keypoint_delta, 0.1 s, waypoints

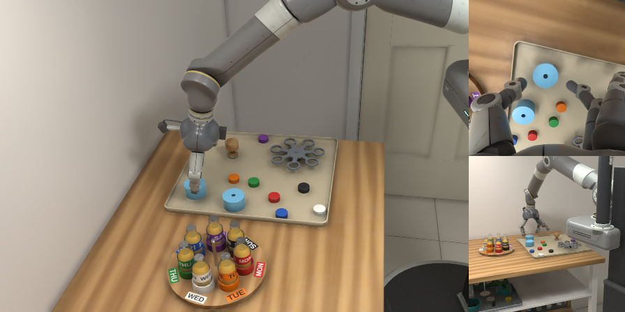R -161 792 1084, -17 98 6, 7 -5 100, 77, tips 0 -51 176, 30 122 159, 0 49 178, -30 124 157. Camera 864, -5 57 82, 100 8 0

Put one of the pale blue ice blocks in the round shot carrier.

R500510500500499511500501489t500506500i500503498m500494500r500500500
